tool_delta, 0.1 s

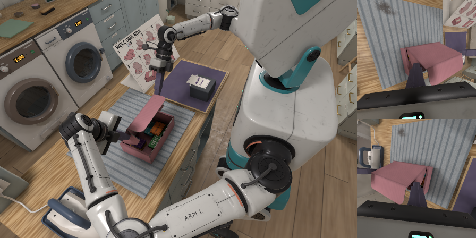R -111 615 610, -22 87 -44, 37 50 78, 0. L -215 616 395, 20 87 45, 38 -49 78, 0. Base. Camera 791, -2 79 61, 100 2 0

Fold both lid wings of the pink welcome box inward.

R476507518501499500501 L476493519499498500501 B500500500
